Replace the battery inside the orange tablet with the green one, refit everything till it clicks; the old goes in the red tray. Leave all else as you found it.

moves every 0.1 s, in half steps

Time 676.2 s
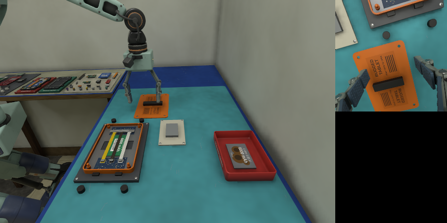C530 R473582417499600499400499503098e395481402

R535514576503498499500
R524528551
R511528524
R503514509501500498500
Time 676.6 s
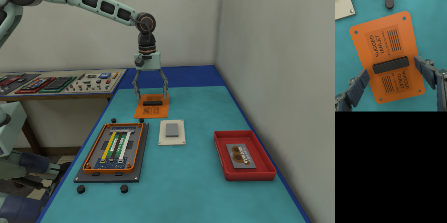C530 R479587431499600500400499503098e401488407

hold
hold
hold
R500512500
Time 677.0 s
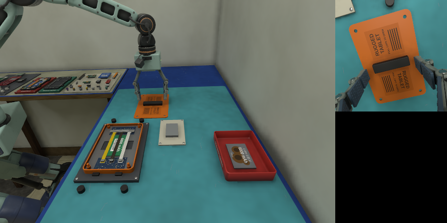C530 R479588431500600500400500503098e400488407

R500522500
R500524500
R500518500
R500512500
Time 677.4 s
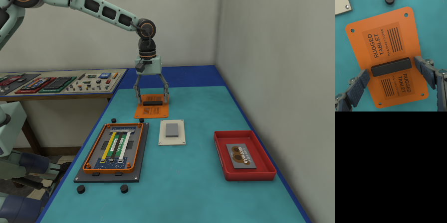C530 R479592431500600500400500503098e402489408

hold
hold
R500500500500500500476
hold
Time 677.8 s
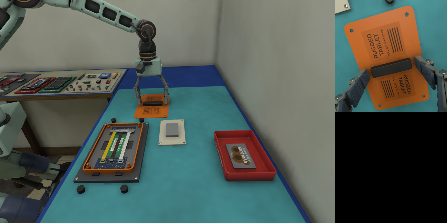C530 R480593431500600500400500503098e402489408

hold
hold
hold
hold
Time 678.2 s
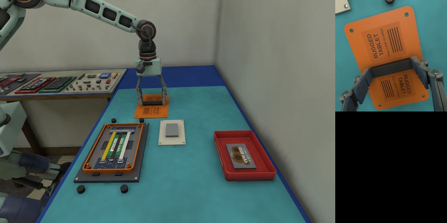C530 R479593431500600500400500503083e402489408

R500498500
R500484500
R499468496
R495452484
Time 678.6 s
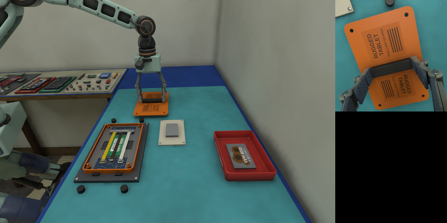C530 R479588431500600500400500502083e401488407

R489448463
R477464432
R470486407
R465498397e466464462
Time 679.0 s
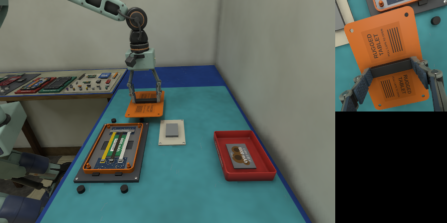C530 R474582414500600500400500502083e394480400

R465500397
R465500397
R466500395
R466498395
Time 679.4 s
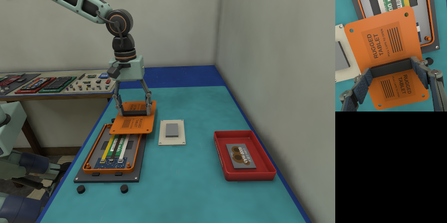C530 R466582392500600501400500502083e388474391

R465498397
R466500395
R466500399
R472504416
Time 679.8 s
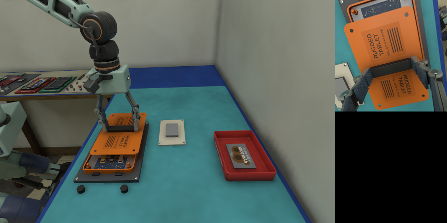C530 R459582369500600501400500502083e383471383

R478510437
R490508465
R497502489
hold
